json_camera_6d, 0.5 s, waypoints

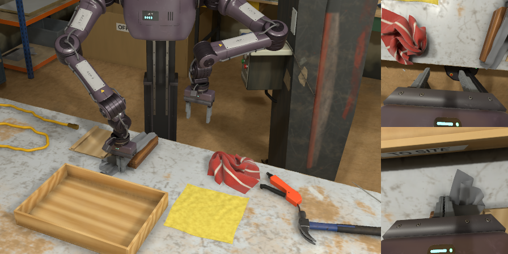R -263 158 1811, -4 85 52, -93 -22 29, 3. L 31 -38 1855, -4 85 53, -93 -22 29, 72. Base. Camera 1114, 3 -85 -53
{"right": {"position": [-0.263, 0.158, 1.811], "rotation": [-0.364, 0.473, -0.802, -0.931, -0.219, 0.293], "gripper": 0.003}, "left": {"position": [0.031, -0.038, 1.855], "rotation": [-0.366, 0.479, -0.798, -0.930, -0.222, 0.293], "gripper": 0.072}, "base": [0.000, 0.000, 0.000]}

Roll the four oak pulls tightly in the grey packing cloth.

{"right": {"position": [-0.265, 0.133, 1.803], "rotation": [-0.364, 0.473, -0.802, -0.931, -0.218, 0.293], "gripper": 0.004}, "left": {"position": [0.031, -0.038, 1.855], "rotation": [-0.366, 0.479, -0.798, -0.930, -0.222, 0.293], "gripper": 0.072}, "base": [0.000, 0.000, 0.000]}
